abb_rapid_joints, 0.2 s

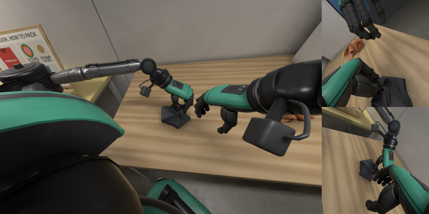R joints 102 31 -79 126 80 -62 23, 352 91 942, 1 4 -100, 26 96 4, 52, tips 15 13 124, 21 81 125, 4 81 125, -12 81 121, -28 83 109. L joints 65 91 -59 130 108 -48 -33, 404 212 856, 2 -7 -100, -44 90 -7, 0, tips 16 -38 125, 23 -52 126, 3 -47 125, -13 -47 122, -28 -49 109. Torso joints 170. Base. Head 42 39. Camera 158 57 1210, 43 52 -74, 65 -75 -15
T_ROB_R: MoveAbsJ [101.6,30.8,-79.2,126.1,80.4,-62.3,23.5], vmax, fine, tool0;
T_ROB_R: g_MoveTo 52.4;
T_ROB_R: Set_thumb [15.1,13.3,124.3];
T_ROB_R: Set_index [21.1,80.7,125.4];
T_ROB_R: Set_middle [3.8,80.6,125.3];
T_ROB_R: Set_ring [-12.3,80.9,121.3];
T_ROB_R: Set_little [-27.5,82.8,109.3];
T_ROB_L: MoveAbsJ [64.8,90.7,-59.2,130.4,107.7,-48.1,-33.2], vmax, fine, tool0;
T_ROB_L: g_MoveTo 0.0;
T_ROB_L: Set_thumb [16.3,-37.6,125.0];
T_ROB_L: Set_index [23.1,-51.6,126.1];
T_ROB_L: Set_middle [2.9,-47.1,124.8];
T_ROB_L: Set_ring [-12.7,-47.2,121.8];
T_ROB_L: Set_little [-27.9,-48.7,109.4];
Set_torso [169.9];
Set_base [0.0,0.0,0.0];
Set_head [41.5,38.9];

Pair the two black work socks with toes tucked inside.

T_ROB_R: MoveAbsJ [101.6,30.7,-79.2,126.1,80.4,-62.3,23.5], vmax, fine, tool0;
T_ROB_R: Set_thumb [15.1,12.8,124.3];
T_ROB_R: Set_index [21.4,81.2,125.1];
T_ROB_R: Set_little [-27.4,82.8,109.3];
T_ROB_L: MoveAbsJ [64.3,89.8,-59.6,130.4,106.2,-47.1,-33.0], vmax, fine, tool0;
T_ROB_L: Set_thumb [18.5,-68.2,111.2];
T_ROB_L: Set_index [19.0,-32.4,117.6];
T_ROB_L: Set_middle [4.8,-39.9,121.6];
Set_base [0.0,-0.1,0.0];
